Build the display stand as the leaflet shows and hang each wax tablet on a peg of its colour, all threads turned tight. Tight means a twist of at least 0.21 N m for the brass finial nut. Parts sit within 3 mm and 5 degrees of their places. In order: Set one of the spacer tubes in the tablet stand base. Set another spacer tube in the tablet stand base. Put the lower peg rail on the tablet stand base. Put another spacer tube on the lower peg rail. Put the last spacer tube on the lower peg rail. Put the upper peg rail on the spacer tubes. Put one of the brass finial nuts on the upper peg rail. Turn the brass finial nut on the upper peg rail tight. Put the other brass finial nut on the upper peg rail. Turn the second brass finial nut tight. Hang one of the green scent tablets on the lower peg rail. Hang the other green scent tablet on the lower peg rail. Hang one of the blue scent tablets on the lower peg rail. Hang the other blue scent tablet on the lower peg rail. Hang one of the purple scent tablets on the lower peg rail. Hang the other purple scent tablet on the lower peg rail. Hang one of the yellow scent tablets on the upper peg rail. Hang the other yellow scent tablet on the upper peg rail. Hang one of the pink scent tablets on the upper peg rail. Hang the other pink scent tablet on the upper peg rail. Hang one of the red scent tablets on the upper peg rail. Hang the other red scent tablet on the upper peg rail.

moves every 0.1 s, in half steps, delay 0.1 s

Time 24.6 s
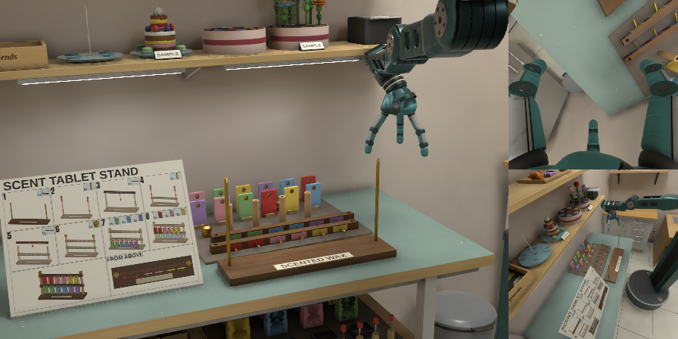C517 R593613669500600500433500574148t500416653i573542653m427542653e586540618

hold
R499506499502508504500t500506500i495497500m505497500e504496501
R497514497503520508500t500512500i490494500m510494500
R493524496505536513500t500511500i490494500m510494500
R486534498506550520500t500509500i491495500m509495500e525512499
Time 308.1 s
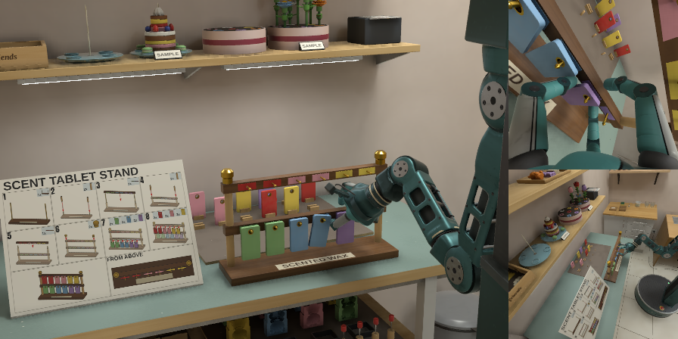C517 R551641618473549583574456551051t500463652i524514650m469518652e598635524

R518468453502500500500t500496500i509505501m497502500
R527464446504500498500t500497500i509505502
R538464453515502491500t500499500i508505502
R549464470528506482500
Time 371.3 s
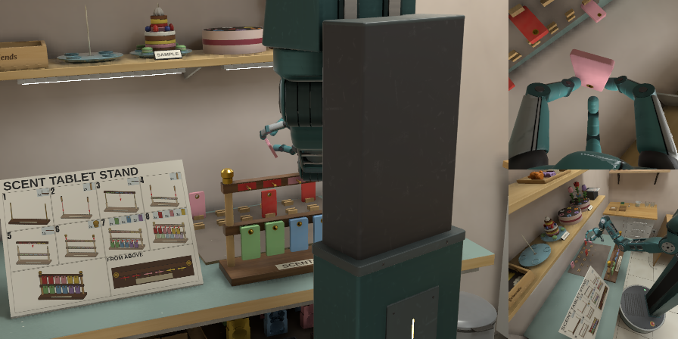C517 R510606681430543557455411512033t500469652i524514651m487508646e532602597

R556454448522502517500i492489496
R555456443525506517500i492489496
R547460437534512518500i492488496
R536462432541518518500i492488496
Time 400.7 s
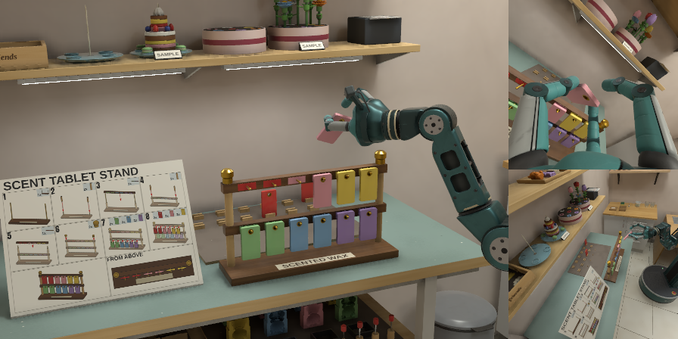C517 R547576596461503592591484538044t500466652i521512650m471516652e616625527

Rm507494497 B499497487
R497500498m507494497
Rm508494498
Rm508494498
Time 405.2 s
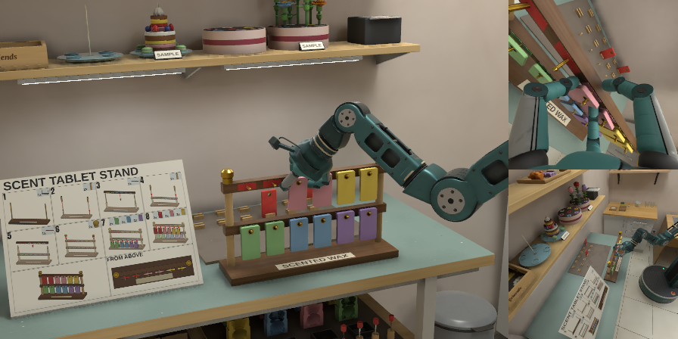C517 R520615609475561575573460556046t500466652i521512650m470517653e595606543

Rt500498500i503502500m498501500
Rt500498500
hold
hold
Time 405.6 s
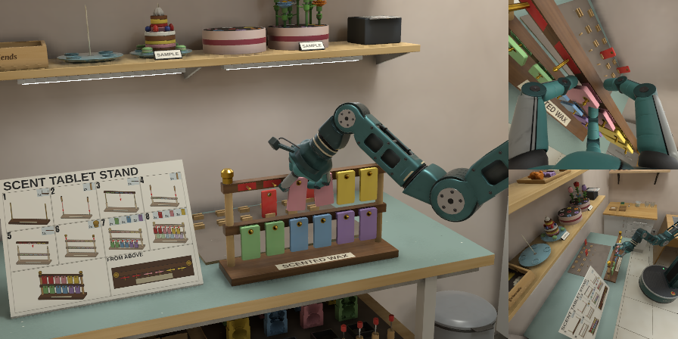C517 R520616609475561575573460556051t500464652i524514650m468518653e595606543

R503492492t500501500
R508478477
R514464464t500497500i507504501m497502500
R518452457502500501500i509505502
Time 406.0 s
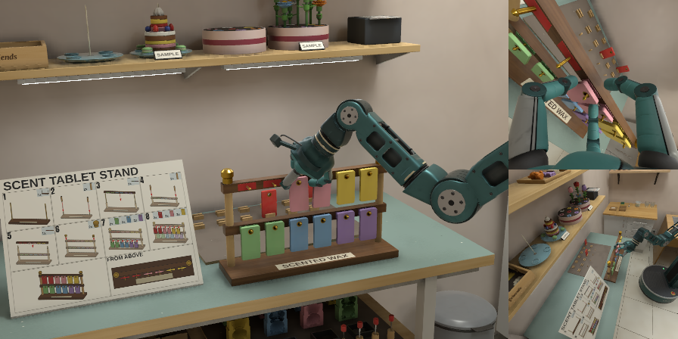C517 R522613606475561575573461556051t500464652i524514650m468518653e595606542

R524454470508498503500i509505502
R527464499515498507500
R534470532523496513500i503502501
R546468561531496515500
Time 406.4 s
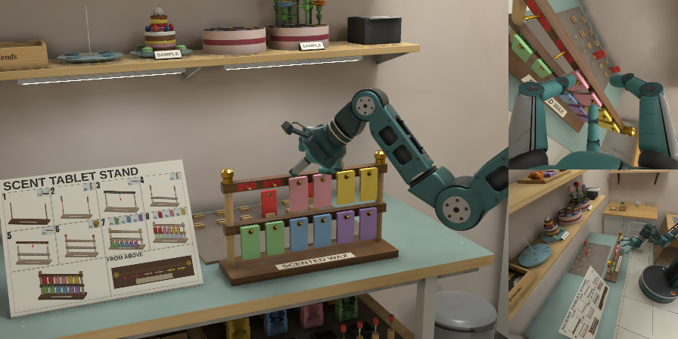C517 R527603603471554579573459554062t500461652i533519652m465520653e596609540

R556466579534496517500
R558462588537494520500
R552466577533496519500
R538476556525498514500t500499501
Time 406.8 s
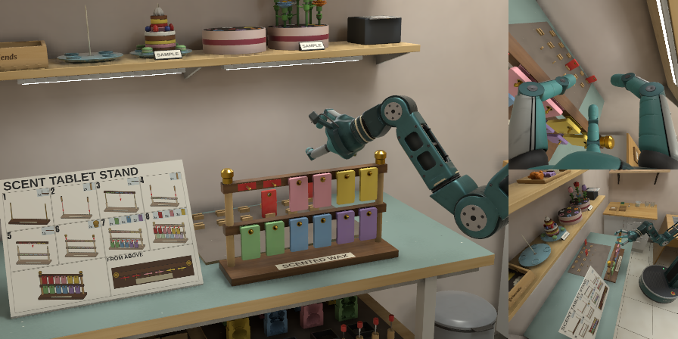C517 R538595620463528589577456546063t500461652i534520652m465520653e607615542

R523486531515498507500
hold
R501498503502500501500
R498500499
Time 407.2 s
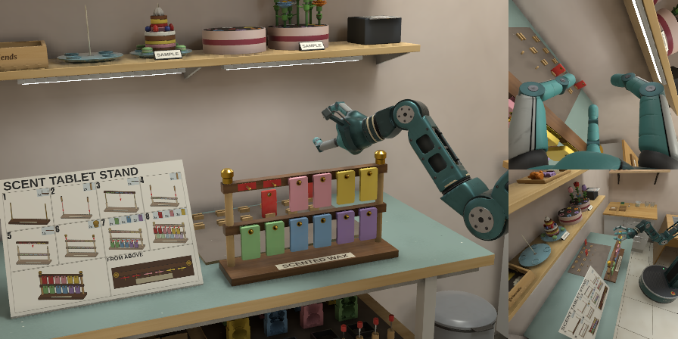C517 R543592626460518590579456543064t500459653i534520652m465520653e613617544

hold
hold
B501500499
B507500494
B519500484
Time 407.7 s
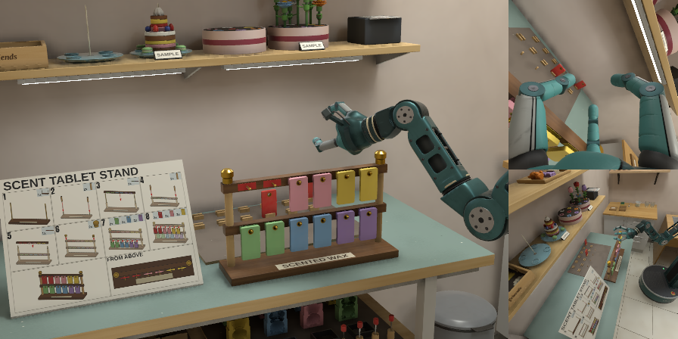C517 R542592626460517590579456543064t500459653i534520652m465520653e613617544

B532499473
R497508512 B543499465
B553498458
B559498452
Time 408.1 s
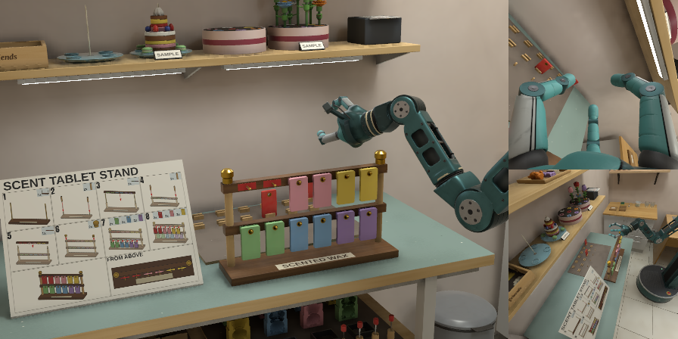C517 R548592645468517593582456536064t500459653i534520652m465520653e611617558

R503500504 B561498449
B561497448
B557497450
B551498457
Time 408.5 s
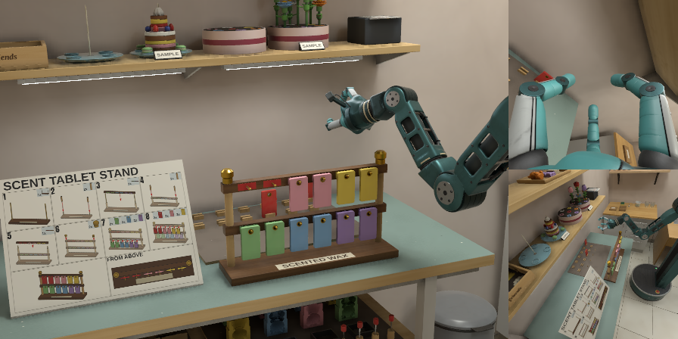C517 R561592684483517597587456524064t500459653i534520652m465520653e610617588

B542499466
R500496494 B530499474
B517499483
R498494491
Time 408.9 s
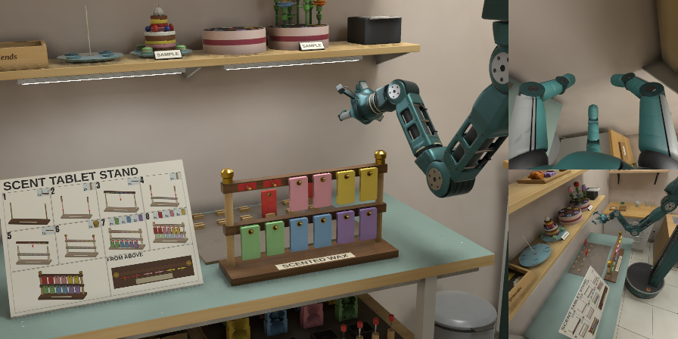C517 R574593711493518598589456514064t500459653i534520652m465520653e612617609

hold
hold
hold
hold
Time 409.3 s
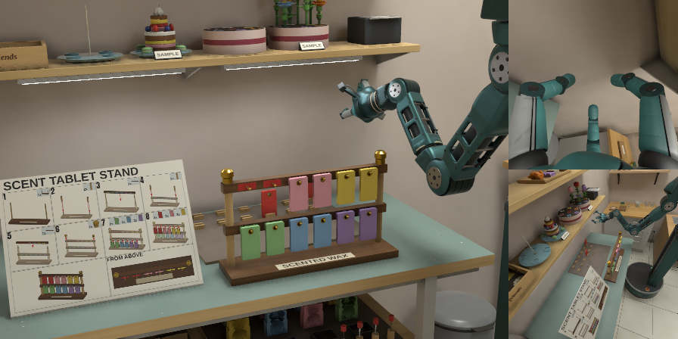C517 R574591711494517598589456513064t500459653i534520652m465520653e612617611

hold
hold
hold
hold
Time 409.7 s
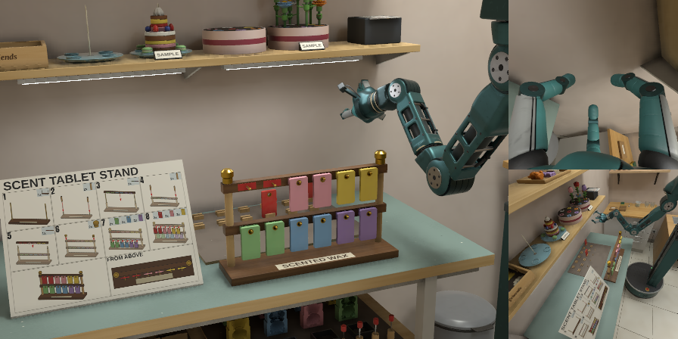C517 R575592712494517598589456513064t500459653i534520652m465520653e612617611

hold
B500500500 E505500
E526500
E558501
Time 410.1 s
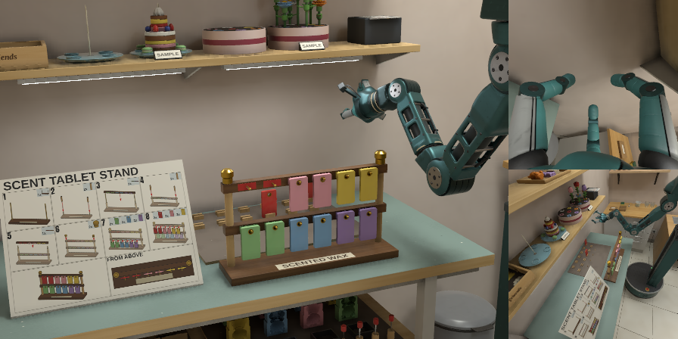C517 R575592712494517598589456513064t500459653i534520652m465520653e612617611

E591501
E612501
E618501
E604501
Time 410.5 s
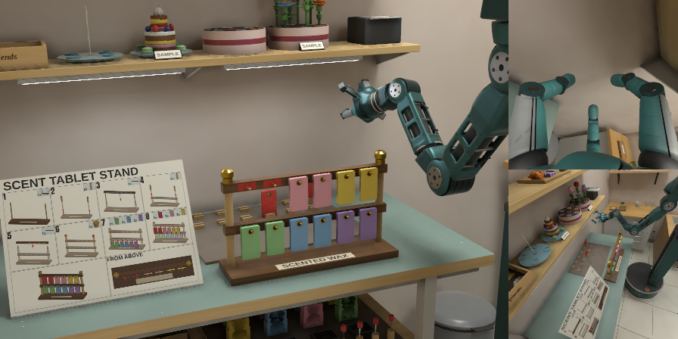C517 R575592712494517598589456513064t500459653i534520652m465520653e612617611

E574501
hold
hold
hold
